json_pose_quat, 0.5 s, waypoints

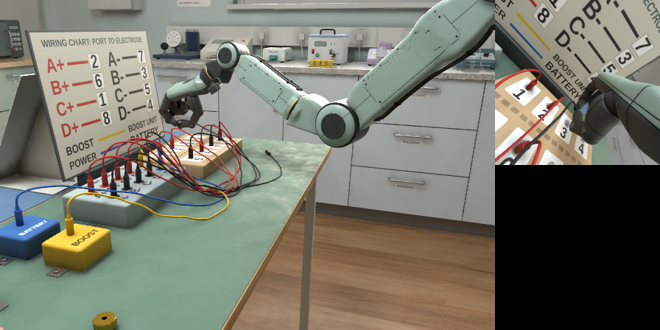R 811 -194 812, 22 -18 -96, 97 10 20, 0, tips 22 44 128, 24 70 130, 8 54 75, -13 52 67. Base. Camera 235 881 1084, 31 -90 -30, -94 -33 1
{"arm": {"position": [0.811, -0.194, 0.812], "rotation": [0.143, 0.670, 0.728, 0.008], "gripper": 0.000, "thumb": [0.022, 0.044, 0.128], "index": [0.024, 0.070, 0.130], "middle": [0.008, 0.054, 0.075], "ring": [-0.013, 0.052, 0.067]}, "base": [0.000, 0.000, 0.000]}

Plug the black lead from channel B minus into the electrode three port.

{"arm": {"position": [0.813, -0.204, 0.816], "rotation": [-0.013, 0.757, 0.636, 0.152], "thumb": [0.023, 0.051, 0.125], "index": [0.026, 0.062, 0.126]}}
